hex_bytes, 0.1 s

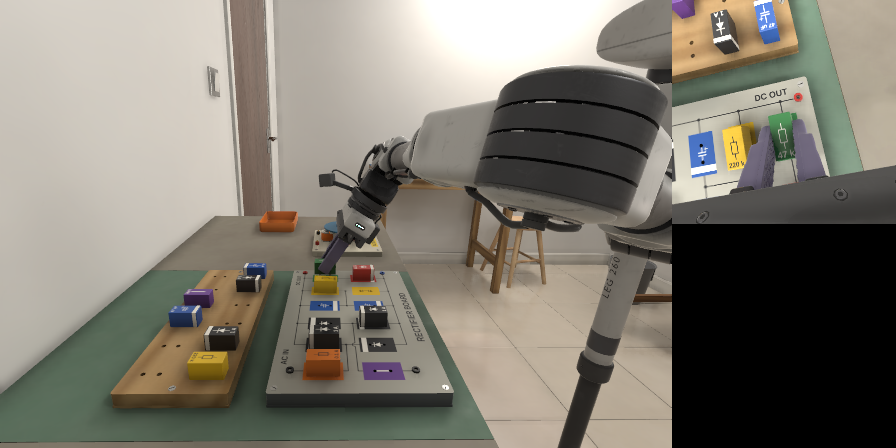R -15 256 586, -53 85 -1, -2 0 100, 19. Base. Camera 307, 0 29 96, 100 -1 0

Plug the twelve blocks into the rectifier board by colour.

7D180984D8047E7803FFF800800800
